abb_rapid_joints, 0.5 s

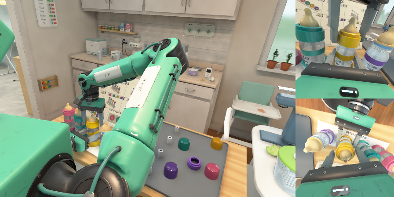R joints 119 13 -119 100 -63 66 70, 537 -2 125, -1 0 -100, -6 100 0, 68. L joints 40 32 -76 127 150 63 74, 540 -1 66, 91 -41 -10, -41 -91 0, 53. Torso joints 617. Base. Camera -109 -344 585, 90 13 -42, 17 -98 6
T_ROB_R: MoveAbsJ [119.3,13.2,-119.4,99.6,-62.7,66.2,69.7], vmax, fine, tool0;
T_ROB_R: g_MoveTo 68.4;
T_ROB_L: MoveAbsJ [40.5,32.0,-76.4,126.6,149.6,62.9,74.3], vmax, fine, tool0;
T_ROB_L: g_MoveTo 53.0;
Set_torso [617.5];
Set_base [0.0,0.0,0.0];

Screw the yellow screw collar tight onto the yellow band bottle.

T_ROB_R: MoveAbsJ [113.6,15.8,-112.0,99.6,-69.0,72.7,10.4], vmax, fine, tool0;
T_ROB_L: MoveAbsJ [40.5,32.0,-76.3,126.6,149.6,63.0,74.2], vmax, fine, tool0;
T_ROB_L: g_MoveTo 43.1;
Set_torso [616.6];
Set_base [0.0,0.1,0.0];
